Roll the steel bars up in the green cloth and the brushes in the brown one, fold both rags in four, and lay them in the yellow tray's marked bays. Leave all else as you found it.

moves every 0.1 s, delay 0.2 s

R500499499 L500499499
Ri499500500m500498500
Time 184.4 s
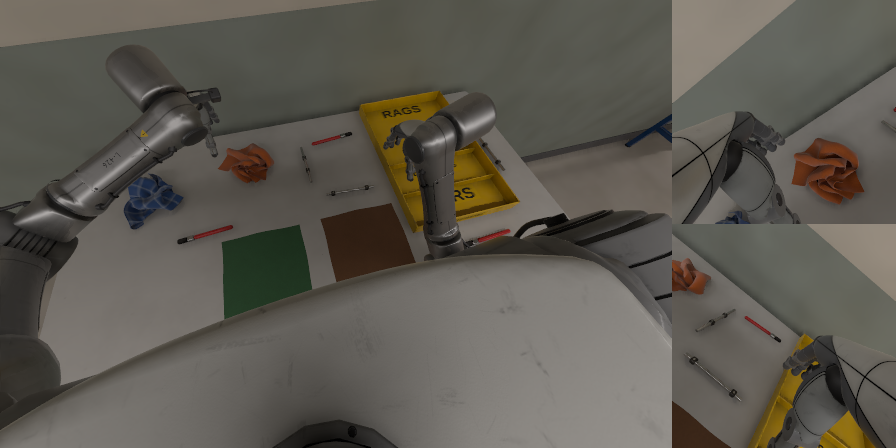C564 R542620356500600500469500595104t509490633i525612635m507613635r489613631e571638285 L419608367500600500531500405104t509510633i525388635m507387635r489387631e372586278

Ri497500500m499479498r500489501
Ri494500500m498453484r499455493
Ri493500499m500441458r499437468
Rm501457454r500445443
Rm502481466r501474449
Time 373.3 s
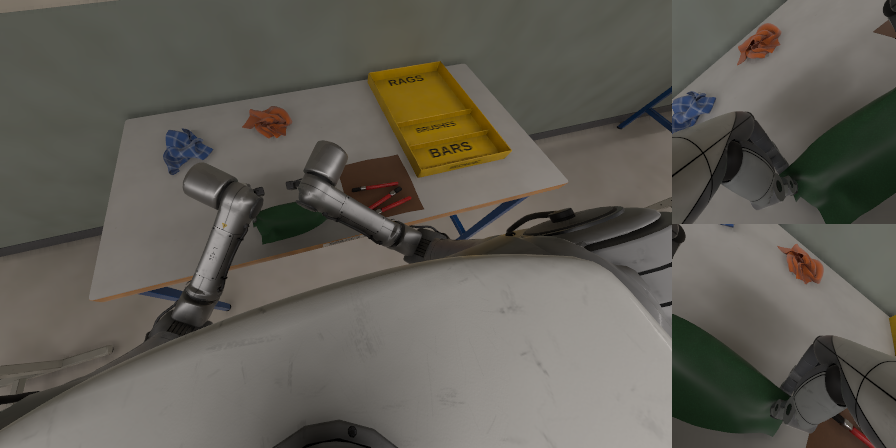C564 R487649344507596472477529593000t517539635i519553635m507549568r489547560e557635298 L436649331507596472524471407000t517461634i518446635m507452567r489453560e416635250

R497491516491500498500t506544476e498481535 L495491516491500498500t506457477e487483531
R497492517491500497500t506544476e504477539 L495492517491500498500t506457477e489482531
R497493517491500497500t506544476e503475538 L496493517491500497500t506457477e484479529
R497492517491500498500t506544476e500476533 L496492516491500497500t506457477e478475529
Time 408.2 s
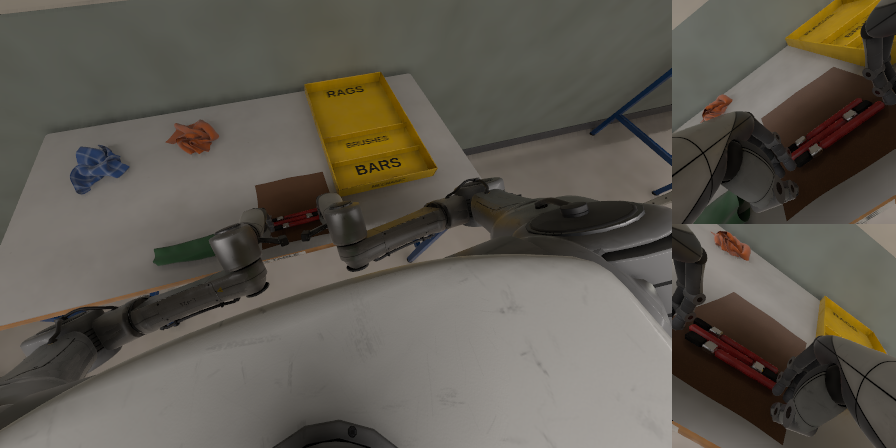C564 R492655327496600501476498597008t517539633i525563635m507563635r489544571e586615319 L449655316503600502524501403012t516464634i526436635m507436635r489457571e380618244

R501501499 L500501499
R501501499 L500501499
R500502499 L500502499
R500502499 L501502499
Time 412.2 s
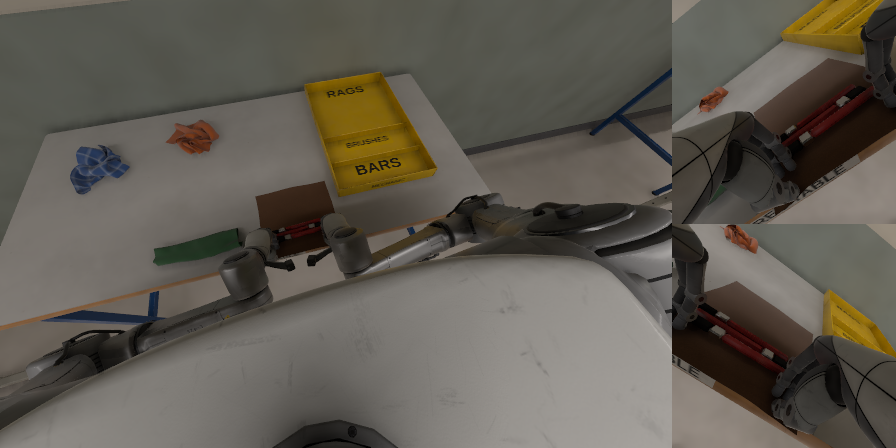C564 R495662315496600501476498597008t517540633i525564635m507564635r489543570e588621311 L452662304503600503524502403015t515467636i526436635m507436635r489457571e382622233

R501501495m500501501 L501501494t501496499m500499501e499499500
R501501497i500499499 L500501496
L500501498
Li499500500
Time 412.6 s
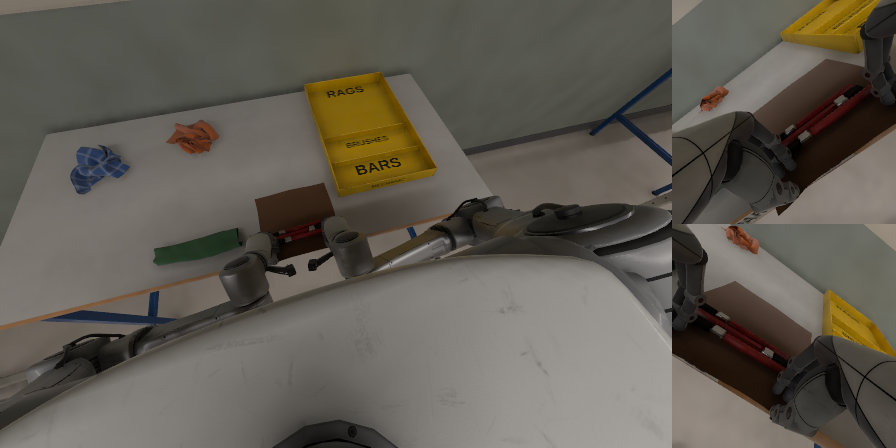C564 R495662313496600501476498597013t516536634i525565636m507565635r489543571e588621310 L453662302503600503524502403013t516465635i526435635m507436635r489457571e382622232

hold
R500501499499500500500
R500502499498500500500 Lm500499501
R500502499497500499500
R501502498e500498504 Li501500500
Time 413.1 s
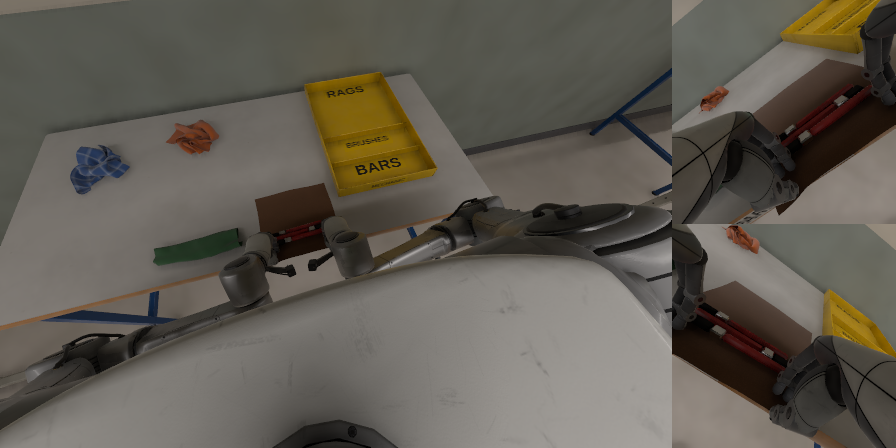C564 R495662313496600500476499597013t516536634i525565635m507564635r489543571e588621310 L453662302503600503524502403012t516464635i525435635m507436635r489457571e382622232

R502502496498500500500 L500502498
R502502495
R502502494 L501501497m500499502
R501502495m500502501
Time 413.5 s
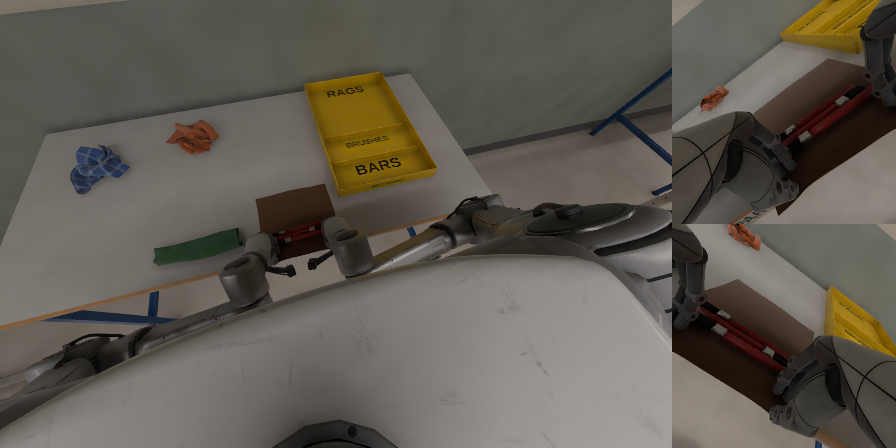C564 R496662312497600498476501597013t516536634i525565635m507564635r489543571e588621311 L453662302503600503524502403012t516464635i526435635m507435635r489457571e382623232

R501502496
L500502498
R501502498
Ri500499500
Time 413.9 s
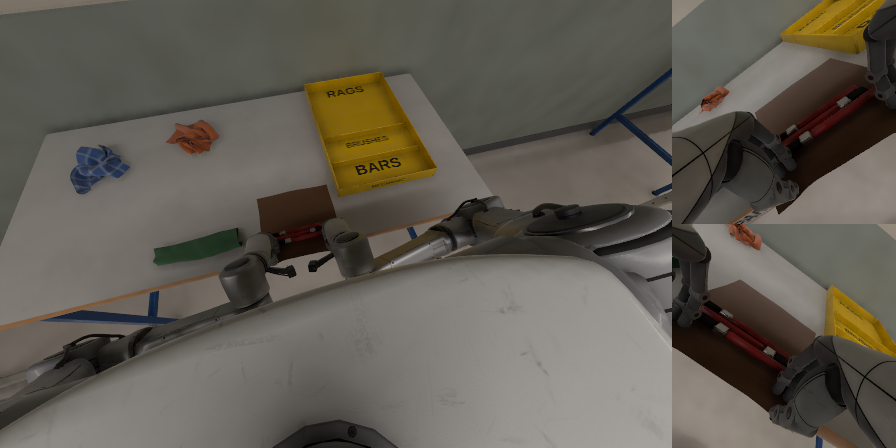C564 R496662311497600498476501597013t516536634i525565635m507565635r489543571e588621310 L453662302503600503524502403012t516464635i526435635m507435636r489457571e382623232

hold
Rt500498500i501502501m500504502 Lt500501499i500499500m501498500
Rt499494500i501506501m500508502 Lt499504499i500495500m501494500
R501500499t499491500i500511500m500513501 L500501498t499508500i500492500m501489500
R501499499t498490500i500516500m500518501 L501498499t498510500i500490500m500485500
R500498500t499492500i500515499m499518500 L500496499t498510500i500490500m500483500
R500497500i500505500m499513500 L500496499m499490500
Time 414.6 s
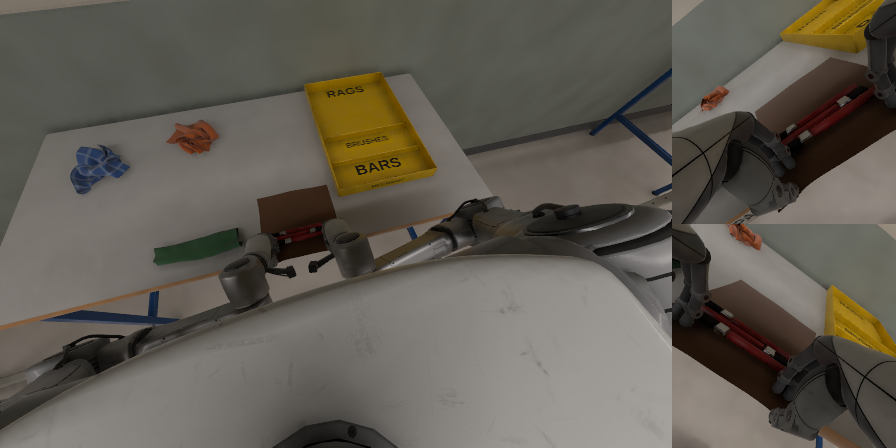C564 R496662311497600498476501597027t515529634i526572636m507572635r489543571e588621310 L453662302503600503524502403023t515469634i526430635m508429635r489457571e382623232

R500497499501500500500i500499500m500506500 L500497498m499500500
R501497498502500500500m501495500 L501498497501500500500m500504500
R501498498502500501500i500498500m501492500 L502499496m500505500
R501499498502500501500 L501500495501500501500m500502500
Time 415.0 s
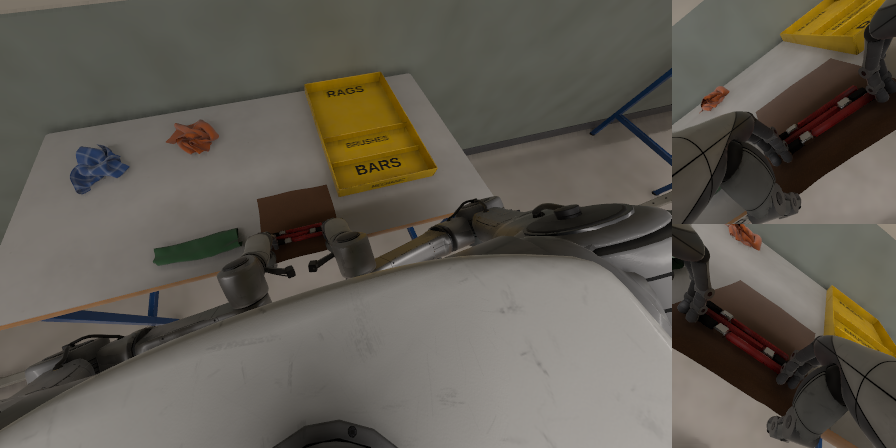C564 R496661310497600498476501597044t514523634i526580635m506587635r489543571e588622310 L453661301503600503524502403041t514477634i526421635m507418635r489457571e382623231

R501500498503500500500m500496500 L501500496501500501500
R500500498503500500500 L501499496
R500499498502500501500 L501499496501500500500
R500499499502500501500 L501499496
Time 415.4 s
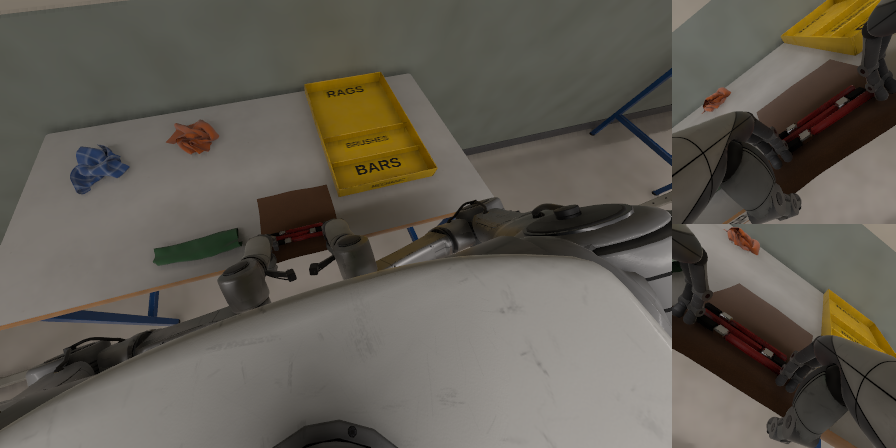C564 R496661310496600502475497597040t514523634i526579635m507579635r489543571e588622309 L453661300502600504524504403040t514477634i526421635m507421635r489457571e382623230

L501500497501500500500
hold
hold
R501499499
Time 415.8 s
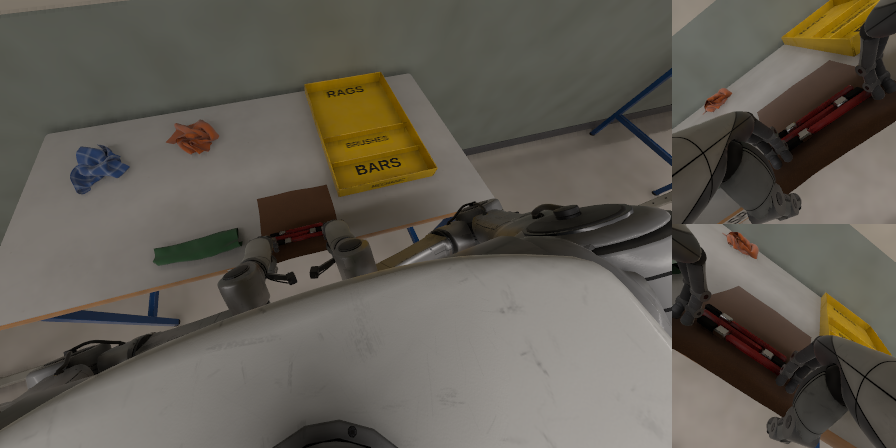C564 R496661310495600504476495597040t514523634i526579635m507578635r489543571e588622309 L454661299502600506524505403040t514477634i526421635m507421635r489457571e382623229

hold
hold
R500500499
hold
R500500499
R500500499
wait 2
R501500498503500501500 L501500499503500501500
R501501498505500501500 L501501498505500501500
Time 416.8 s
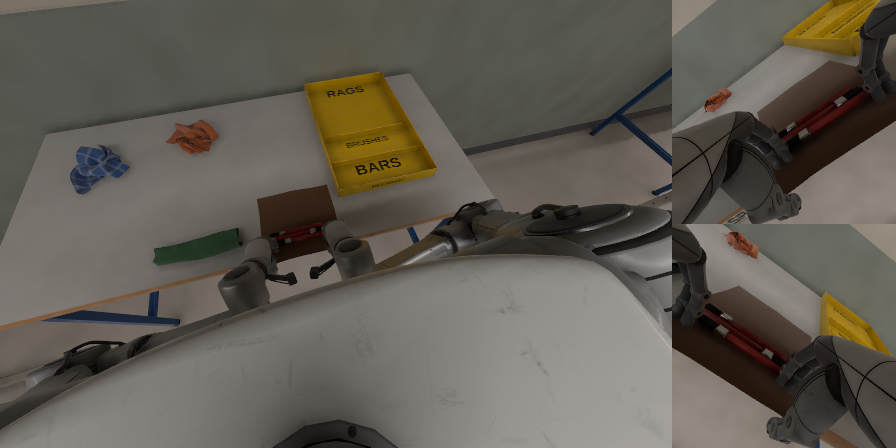C564 R496661310495600504476495597040t514523634i526579635m507578635r489543571e588622308 L454661299502600506524505403040t514477634i526421635m507421635r489457571e382623229

R501503497508500502500e500502498 L501502496508500502500
R501503496511500503500 L501503495511500503500e500501489
R501504495513500503500 L501505495513500503500e500501487
R501505495513500503500 L502505495514500503500e501501486
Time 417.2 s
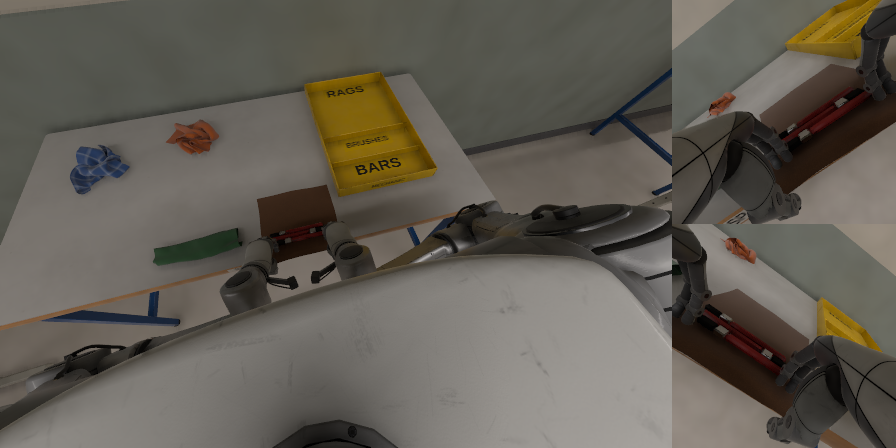C564 R497662310493599513476486596040t514523634i526579635m507578635r489543571e588623307 L454661298500599514524514404040t514477634i526421635m507421635r489457571e383624225

R501506495514500504500e503507484 L501505495514500503500e502501486
R501505496514500504500e506509478 L501505496514500503500e502501488
R502505496514500504500e505508481 L501505496514500504500e503502490
R501505496514500504500e504507482 L501506496514500504500e503502491
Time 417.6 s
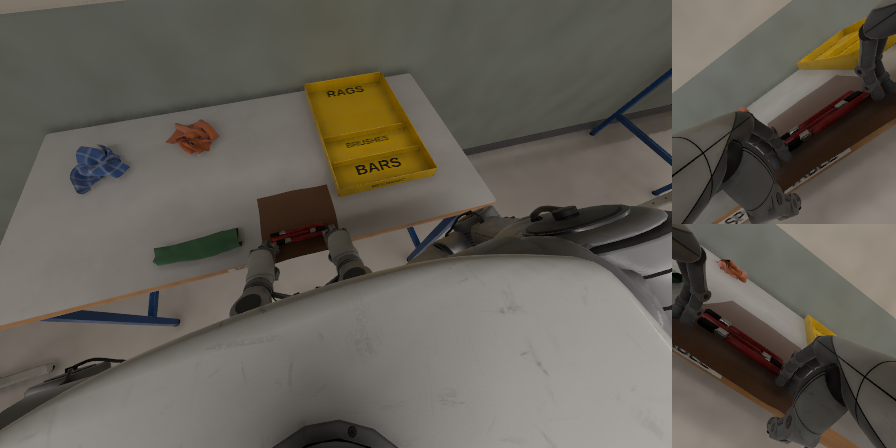C564 R497664309488594532477466591040t514523634i526579635m507578635r489543571e589627301 L454663298495594533523534409040t514477634i526421635m507421635r489457571e383624220

R501505496514500503500e504507480 L501505497514500503500e503502493
R501505497513500503500e502506484 L501505497514500503500e503502495
R501505497513500504500 L501505497514500503500
R501505498513500504500 L501505498513500503500
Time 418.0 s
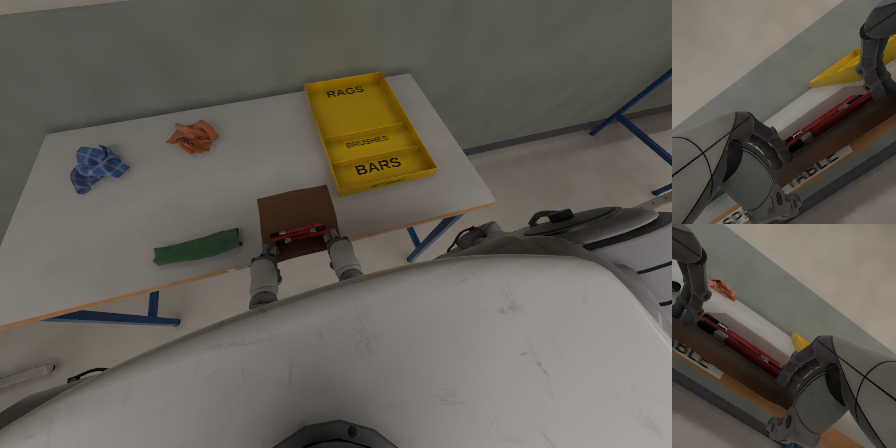C564 R497665308484585550479447582040t514523634i526579635m507578635r489543571e590630293 L454665297490585552521553418040t514477634i526421635m507421635r489457571e385625217

R500504500512500503500 L501504500511500503500
R500504501510500502500e499503493 L500503501509500502500
R499502503506500502500e502503492 L499502503506500502500
R499501505503500501500 L499501506503500501500
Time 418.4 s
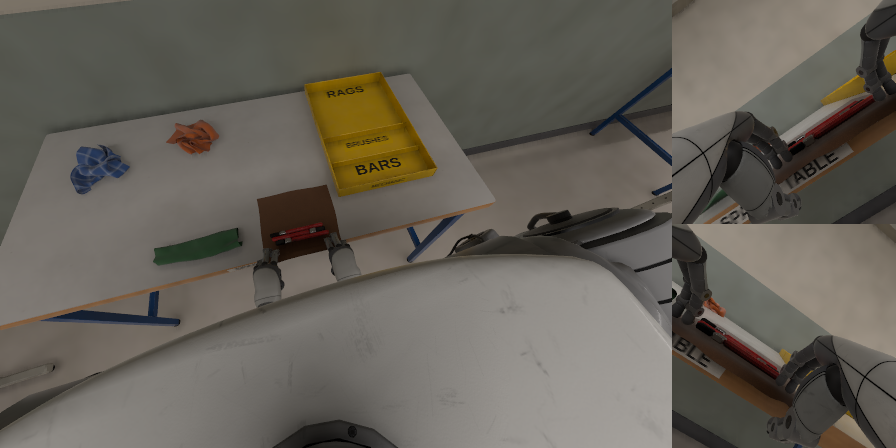C564 R497667309480574565482433572040t514523634i526579635m507578635r489543571e589631291 L454667298487574566518567428040t514477634i526421635m507421635r489457571e387627216

R499500507e502500500 L498500507
R499499508e501498501 L498499507
R499499506 L499499506
R499499504 L500500504501500500500
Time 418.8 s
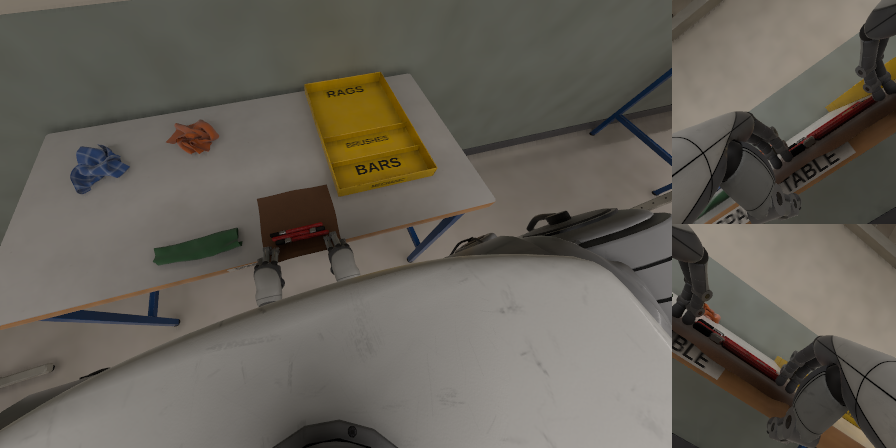C564 R496667311480571568483429569040t514523634i526579635m507578635r489543571e590631290 L453667300486571569518570431040t514477634i526421635m507421635r489457571e387627218

L500500501
hold
L500499499
hold
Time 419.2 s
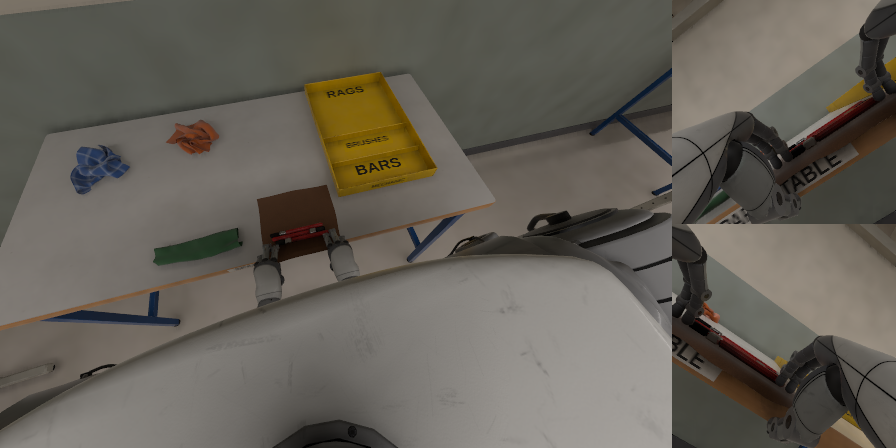C564 R496668313480571568483429569040t514523634i526579635m507578635r489543571e590631290 L453667302486570570518571432040t514477634i526421635m507421635r489457571e387627219

hold
R500499500502500501500 L500499500501500500500
R500497501504500501500 L500497501503500501500
R500496501505500501500 L500496501505500502500
R500495502505500501500 L500495501506500502500
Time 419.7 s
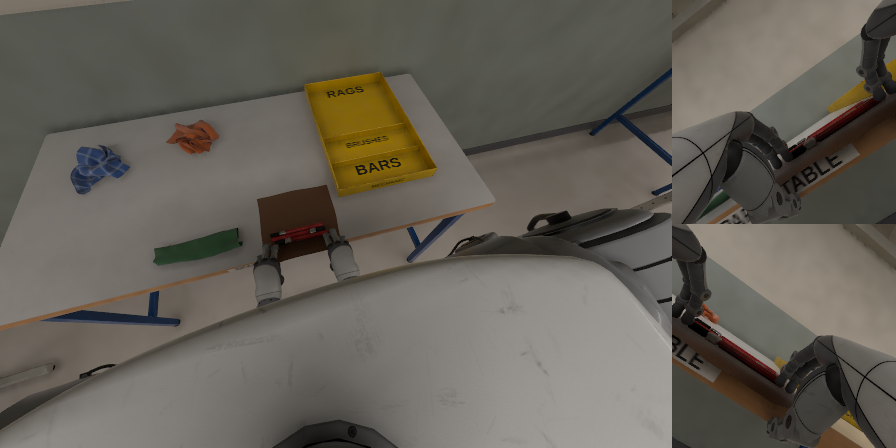C564 R495667313479569569483427567040t514523634i526579635m507578635r489543571e589631290 L453667302485569571517572433040t514477634i526421635m507421635r489457571e387627219

R500494501504500501500 L500494501
R500493501 L500493501
R500492500500500500500 L500492500
R500492500499500500500 L500492500499500500500
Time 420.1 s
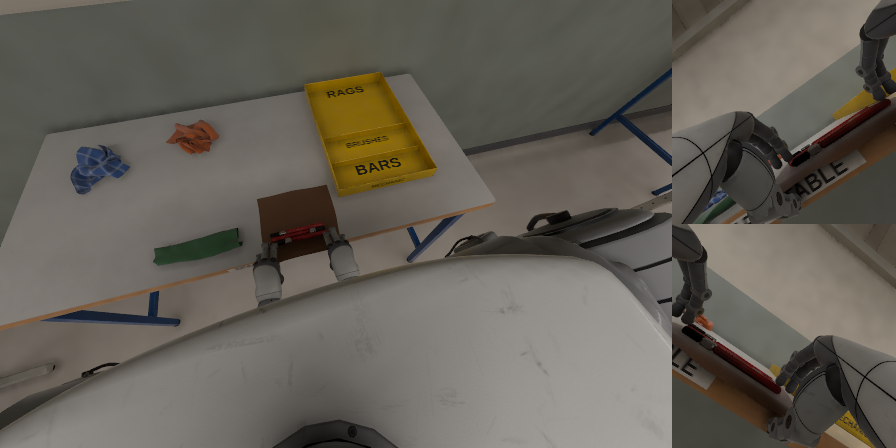C564 R495665314478565573484424563040t514523634i526579635m507578635r489543571e589631291 L453664303484565574516576437040t514477634i526421635m507421635r489457571e387627219

R500493499498500500500 L500492500499500499500e496498504
R500493499 L501493500499500499500
R501494500 L501494500
R501495500 L500495500499500500500
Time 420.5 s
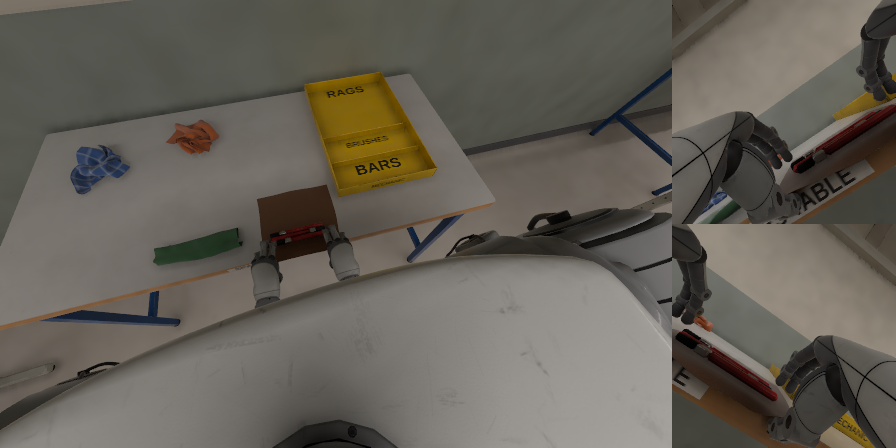C564 R495662314478567571484425565040t514523634i526579635m507578635r489543571e590631291 L453661303485566573517575436040t514477634i526421635m507421635r489457571e386626220

R500497499500500500500 L500497499
hold
hold
hold
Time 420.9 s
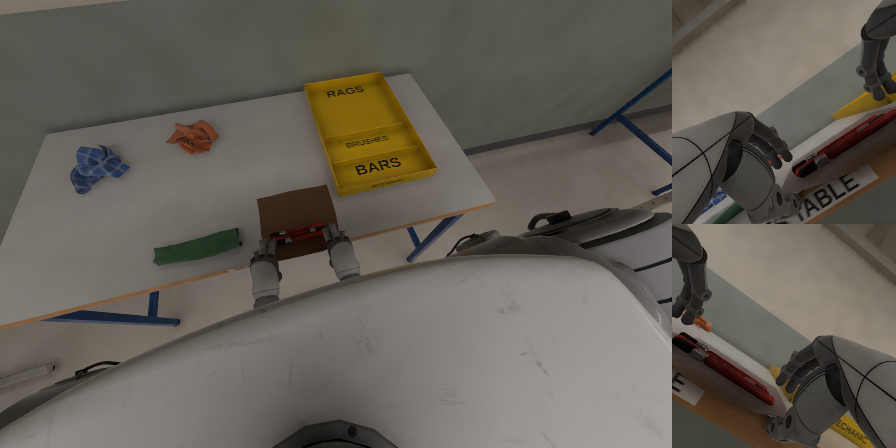C564 R495660314478567571484426565040t514523634i526579635m507578635r489543571e590631292 L453660303485567573517574435040t514477634i526421635m507421635r489457571e385626220

R501500500495500499500t500501500m500499500 L500500500496500499500
R501501500490500498500t501504500i500496500m500496500e503497503 L500501500491500498500t501496500i500504500m500504500
R500502500488500497500t501505500i500495500m500495500 L500502500488500497500m500505500
R500502500487500496500t501505500i500495500m500495500 L500502500486500497500t501496500i500504500
R500501500486500496500t501505500i500495500m500495500 L500501501486500497500t501496500i500504500m500505500
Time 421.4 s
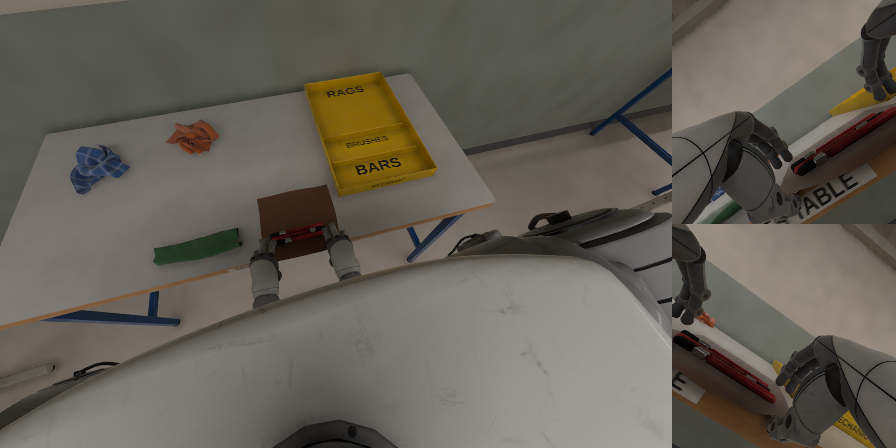C564 R495661314480573565482432571036t514525634i526577635m507576635r489543571e591630292 L453661303487573567518568429037t514476634i526423635m507423635r489457571e385626220

R500501500486500497500t501504500i500495500m500495500 L500501501486500496500i500504500m500505500
R500502500486500497500t501504500i500495500m500495500e502497505 L500501500487500496500t501497500i500504500e497498506
R500501501487500497500t501504500i500495500m500495500 L501501499487500497500t501496500i500505500m500505500
R500501500489500497500t501504500i500495500m500495500 L501501499489500497500i500504500m500505500
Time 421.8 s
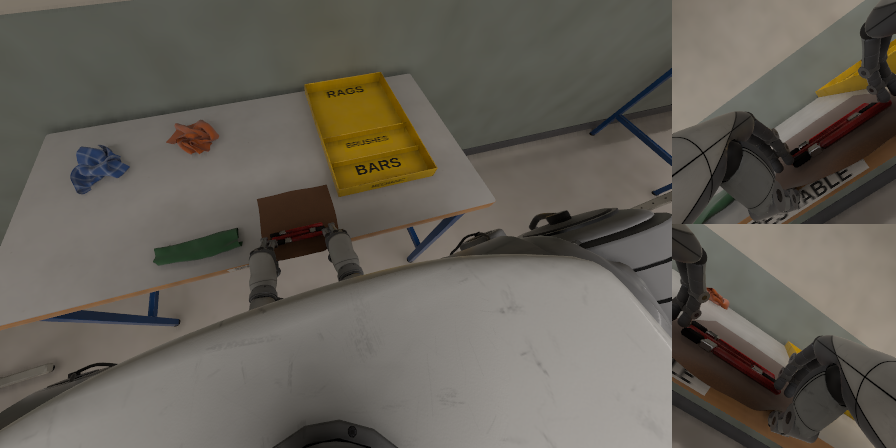C564 R495663314484586549479449583024t515530634i526571635m507570635r489543571e592629293 L453663303491586550522551417026t515471634i526428635m507429635r489457571e383625220

R501501498492500498500t501504500i500495500m500495500 L501500498492500498500t501496500i500505500m500505500
R502500496499500499500t501504500i500495500m500494500 L501500496499500500500t501497500i500505500m500505500
R502502494506500501500t501504500i500495500m500499499 L502501495506500502500t501496500i500505500m500505500
R502503493512500503500t501504500i500495500 L502502494512500503500i500505500m500501500
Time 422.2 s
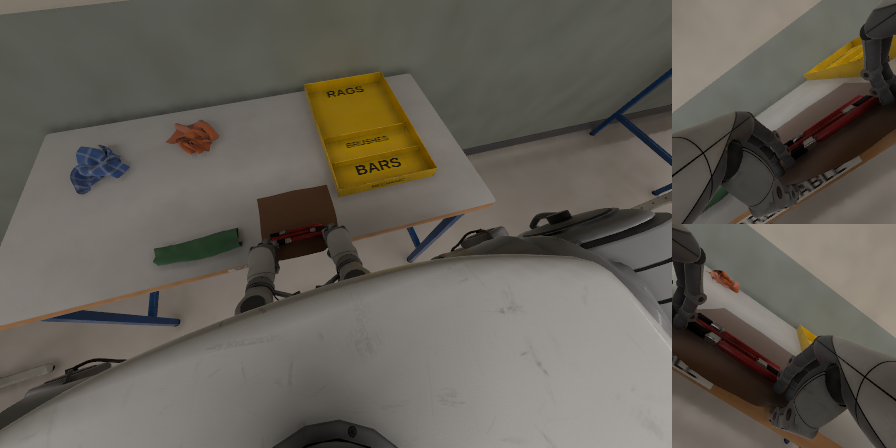C564 R495664314487592536478462590014t516535634i526565636m507566636r489543571e592629293 L453664302494592538523538411017t516467634i526434635m507434635r489457571e383625221

R502503493515500504500t501504500i500494500e499503495 L502502493515500504500t501496500i500505500e502502492
R501501495513500504500t501504500i500494500 L501502494513500503500t501496500i500505500
R500501497509500503500t501504500i499497499 L501501497509500502500i500505500
R500501498505500501500t501504500 Lt501496501i499506500
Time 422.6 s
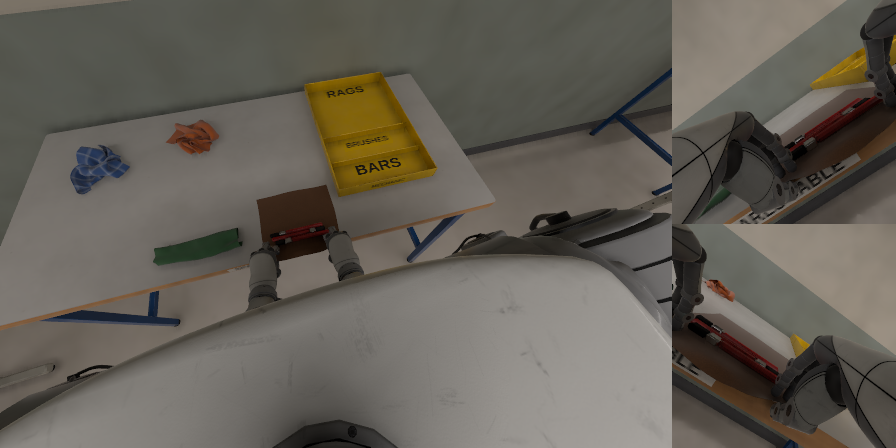C564 R496664312484584551479446582007t517540634i526560636m507565635r489543571e592630291 L453664301490584553521554418009t516463634i526440636m507436636r489457571e384625218

Rt501504500 L501500499t501496500i499507499
Rt501504500 Lt501495500i499508498
Rt501504500 L500501499t501493500i499504499
Rt501505500
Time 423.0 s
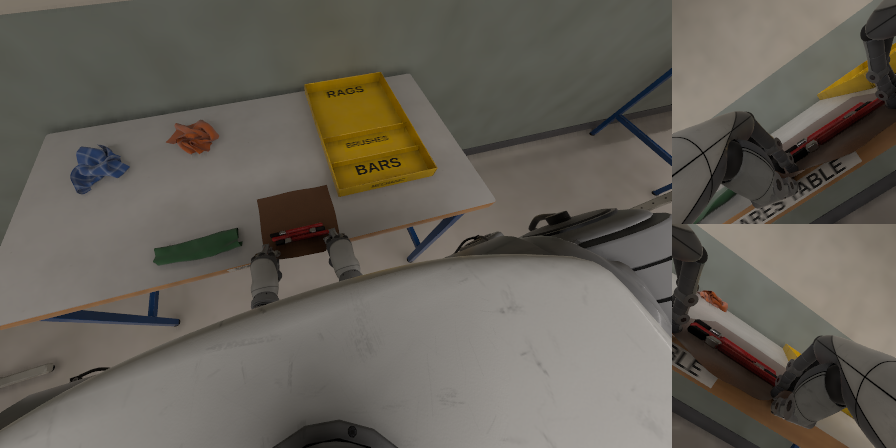C564 R496664312482581556480441579002t517544634i526559636m507566635r489543571e592630290 L453664301489581558520559421005t517460635i527442637m507436635r489457571e385626218

Rt501508497i499495498m500497499 Lt501493499
Rt501508497i499494498m500496499r500501499 Lt501493498i499506498m500501499
Rt501507497r500501498 Lt502484494i497512496m500507497r500500499
Rt501507498 Lt501490497i498510497m500504499r500500498
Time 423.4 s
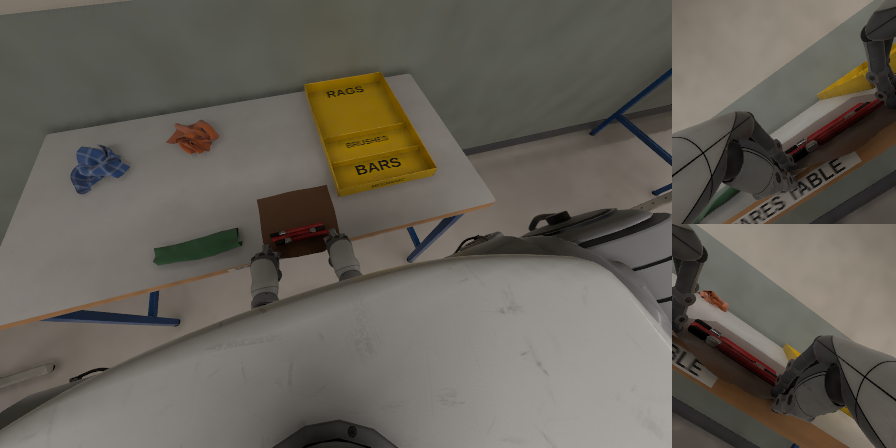C564 R496664312482581556480441579000t518547635i526559636m507564635r489543571e592630291 L453664301489581558520558421002t517457636i527442637m507436635r489457571e385626218

Rt501507498r500500498 Lt501491497i497509497r500500497
Rt501507498 Lt501492497
L500500500t501491497m500502499
R500498500 L500499500t501491497
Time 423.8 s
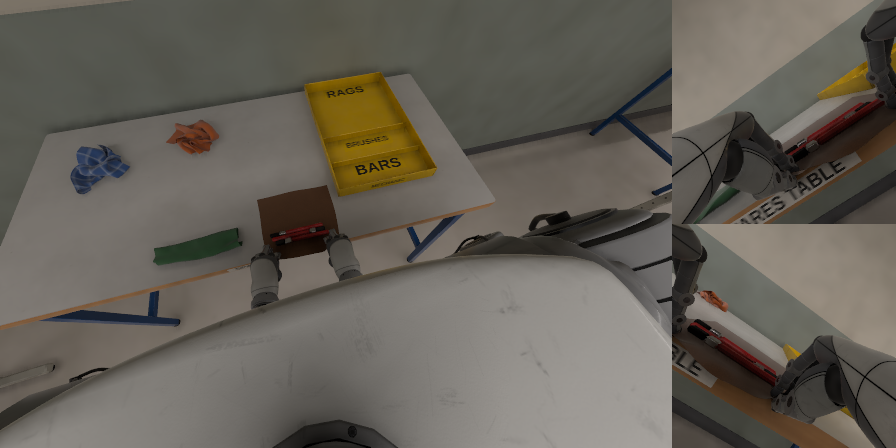C564 R496664312482581556480441579000t518547635i526559636m507562634r489544569e592630291 L453664301489581558520558421000t518455635i527444636m507439635r489456569e385626218

R500496500499500500500 L500497500t501491497
R501494500 L500495500499500500500t501491497
R500493500498500500500 L500493500498500500500t501491497
R500493500497500499500t501508497i499494498m500499499r500500499 L500493500497500500500t501490497i498507498
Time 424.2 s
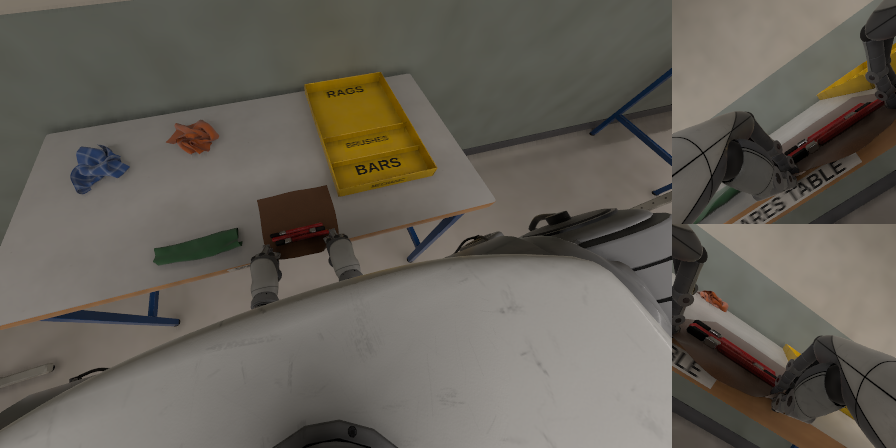C564 R496663312483581555480442579000t518547634i526559636m507562634r489544568e592630291 L453663301489581557520558421000t518455635i527445636m507439634r489456568e385625217

R500493501496499499500t501509496m500498499 L500493501496500499500t501489496m500502499
R500493502496500499500t501510496i498493498 L499493502496500499500t501487496i497508497r500499499
R499493502496500499500t501511496m499498500r500500499 L500493503496500499500t501487496m500503499
R499495501497500499500t501512495i498492497m499498499 L500495502496500499500t501486495i497510496
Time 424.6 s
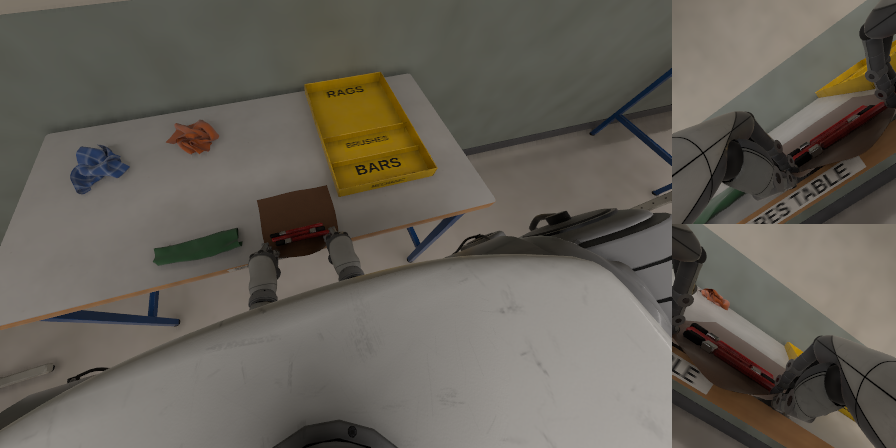C564 R496661312483584551479446582000t518548634i526559636m507561633r489544568e593629291 L453660301490584553521554418000t518454634i527445636m507440634r489456568e384625218

R500497501498500499500t501514495i498492497m500497499 L500496501t501486495i497511496m499503499r500500499
R501498500499500500500t501515494i498491496 Lt502485494
Rt501516494m500497499r500501499 Lt502484494i495511496m499504498r500500499
Rt502517493i497490496m499496498 Lt502482493i495512495m500505498r500500499
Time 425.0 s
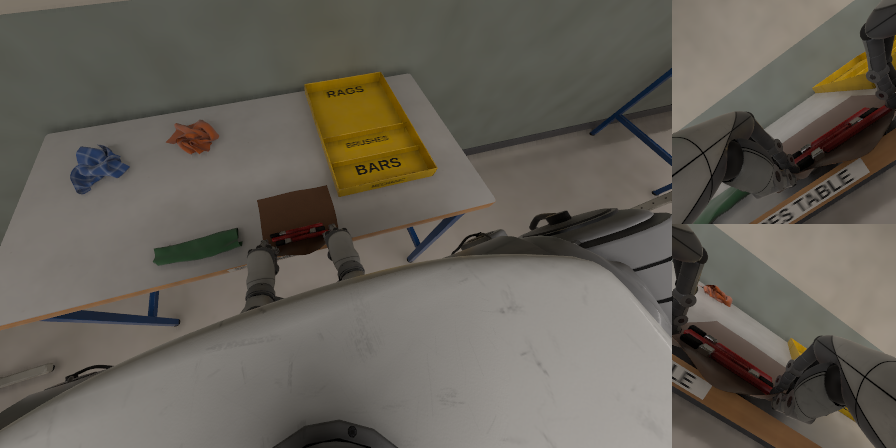C564 R496659313485587548479450584000t518548634i526558636m507560633r489544567e593629292 L453659302491587549521550416000t518453634i528444636m507441634r489456567e384625219

R500500499t502518493i497489496 Lt502481492i495513495
Rt502518492m500495498r500500499 Lt502480492m500505498r500500499
Rt502519492i497488496m500495498 Lt502479491i495514494
Rt502521491i497487495m500494498r500500499 Lt502478490i495514494m500506497
Rt502522490m500494497 Lt503477490i495515494
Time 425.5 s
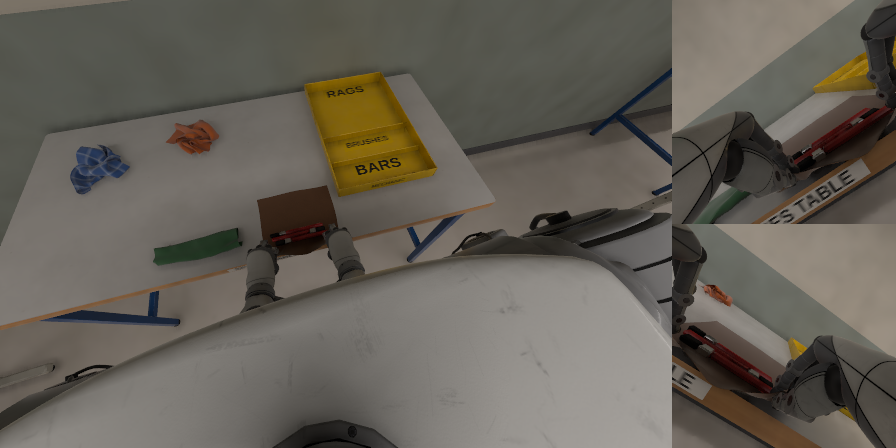C564 R496659313484587548479450584000t518549634i526558636m506559633r489545565e593629292 L453659302491587549521550416000t518452634i527445636m506442634r489456565e384625219

Rt502523489i496486494m500493496r500500499 Lt503476489m499507496r500499499
Rt503524488 Lt503476489i494517493
R500498500498500499500t503525488i496485494m499492496 L500499500498500499500t503474488m499508496
R500497501496500499500t503526487 L500497502496500499500t503473487i494518492r500500499e497498507
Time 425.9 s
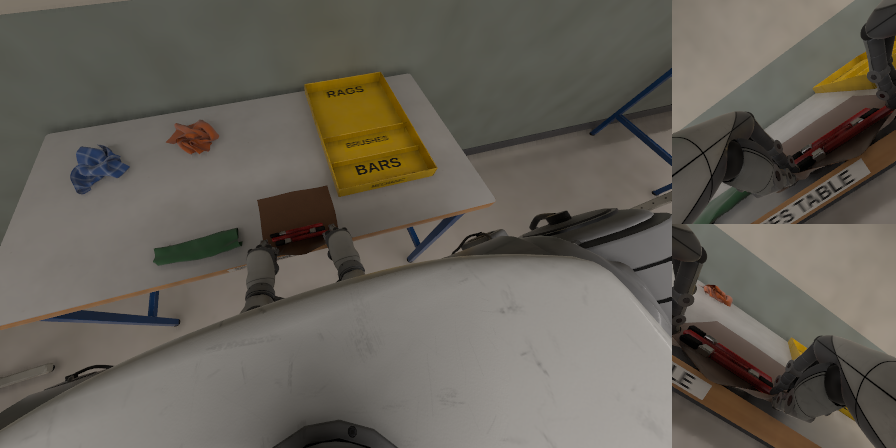C564 R496659313484587548479450584000t518549634i526558636m507559633r489545564e593629292 L453659302491586549521550416000t518451634i526444636m506443633r489455564e384625219

R500495504493500498500t503527487i496484493r500501499e498497508 L499495504492500498500t503472487m500507497
R500494506490500497500t503528486m499492496 L498494506489500497500t503471486i496521491m500507496
R499493507487500497500t503529486i495483493m500491496 L497493506488500497500t503471486m500508496r500500499
R499492507487500497500t503529484i495483492m500491495r500500499 L498492507487500497500t503470485
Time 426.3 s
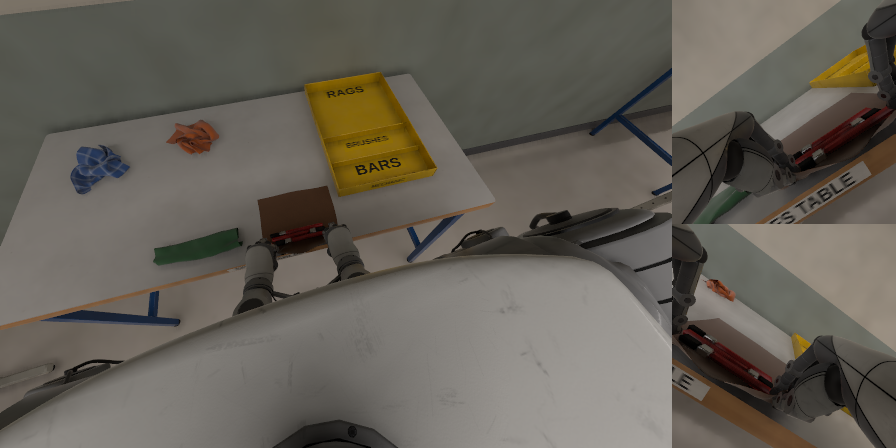C564 R496658314487591539477459588000t518550634i526558636m506558633r489546563e592629294 L452658303494591540523540411000t518450634i529445636m506444633r489455564e383624222

R499492508487500497500t504530484i495482492m500491495 L498493508487500497500t504470484i492519491m499509495
R498494509487500496500t504531483i496480491m499490494e493497514 L498494509487500497500t504469483i491520490m499510494
R498495510487500496500t504532483m499490495r500500499e492496515 L497495510486500497500t504468483i491521490m499511494r500499499
R497495511487500497500t504533482i500477490e492496515 L497495510486500497500t504468482i491522490
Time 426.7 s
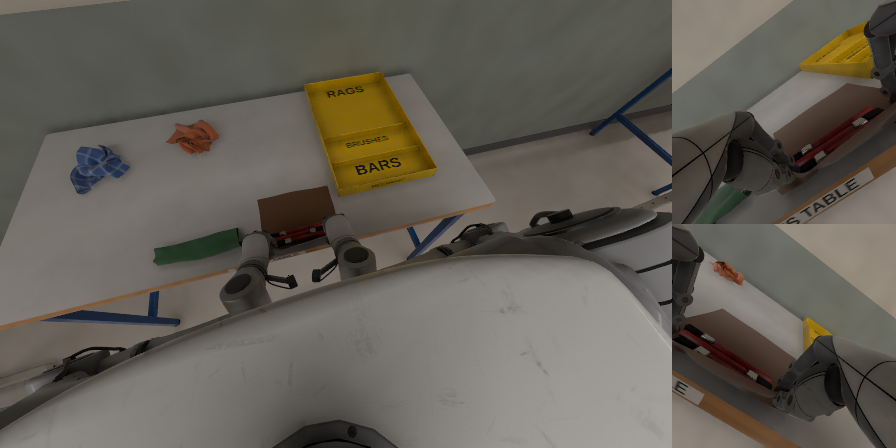C564 R495656317491598520476479595000t519550633i521561637m506557632r489546563e590627298 L451656306498598522524522405000t519448633i528444636m506444633r489455563e382623228

R498497510486500497500t504534481i503476490e493496514 L497496511487500497500t504467481i490522490
R497497510486500497500t504534480i503475489m500492496e492496514 L498497511487500497500t504466481m499512493r500500499
R497499510487500496500t504534480r500501499e492495513 L498499511486500497500t504465480
R497500511487500496500t504534480m499490495e492495513 L498500510486500497500t505464479i490524489m500512493
